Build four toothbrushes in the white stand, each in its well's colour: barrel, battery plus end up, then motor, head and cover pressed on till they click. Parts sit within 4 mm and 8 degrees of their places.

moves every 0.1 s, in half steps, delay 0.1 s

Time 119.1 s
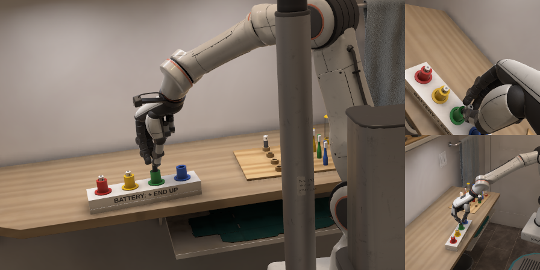C519 R460638606496600503446495584004t522555675i534580678m509581677r486561580l469560572e556541511

R501512497
R503504497
hold
hold
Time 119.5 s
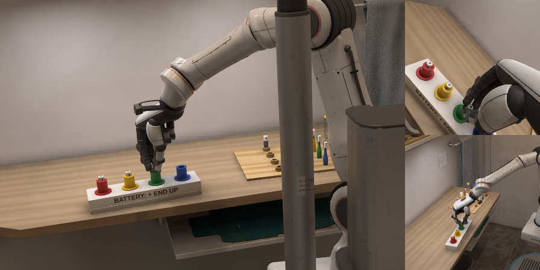C519 R460641605496600503446495584004t522555675i534580678m509581677r486561580l469560572e555542512

hold
Rt500503500i500499500m500499500
R503496501t500499500i500500501m500499500
Ri500501500m500501500
R502496499t500498499i500502499m500502499
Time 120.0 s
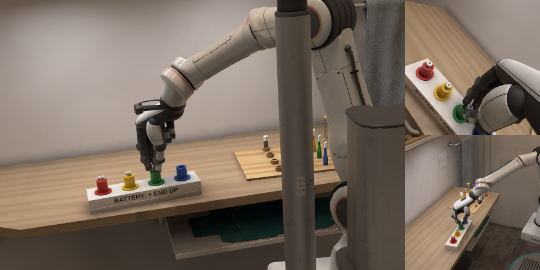C519 R460641606496600503446495584006t522554676i534581678m509581678r486561580l469560572e555542512

Rt500498500i500503500m500503500
R502494499t500501500i500499500m500499500
R504480498t500496500i500504500m500503500r500499502l500499502
R507464501t500495501m500503500r500498506l500500504
